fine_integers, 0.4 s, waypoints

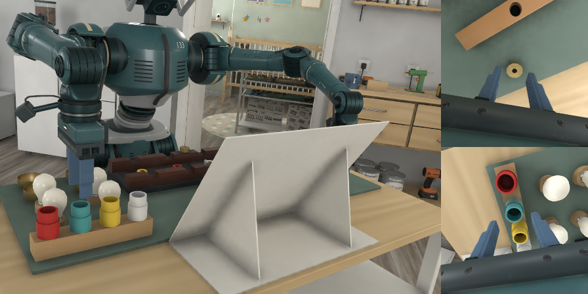R 596 -404 132, 0 0 -100, -100 2 0, 54. L 602 302 46, 0 1 -100, 66 76 1, 40. Base. Camera 1290 -630 444, -76 58 -30, 58 81 10
59570,-40383,13171,-21996,22390,-1,5396,60191,30222,4555,10992,29430,111,4040,0,0,0

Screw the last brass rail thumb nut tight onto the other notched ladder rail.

59582,-40369,13188,-22002,22398,8,5396,60037,30330,2221,10994,29432,108,4040,-6,-4,0
